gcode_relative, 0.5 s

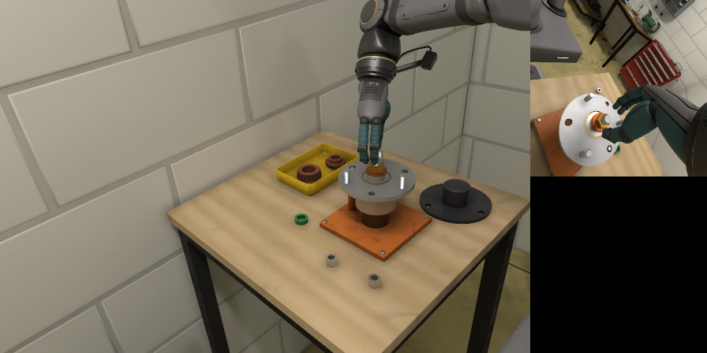R 452 42 154, 0 0 -100, -38 92 0, 36, tips 12 14 105, 20 64 105, 6 63 105. Base. Camera 67 562 504, 69 -52 -51, -65 -75 -12

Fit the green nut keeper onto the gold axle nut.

G91 G1 X51.8 Y17.7 Z-6.6 A0.1 B0.3 C-32.7 S36.2
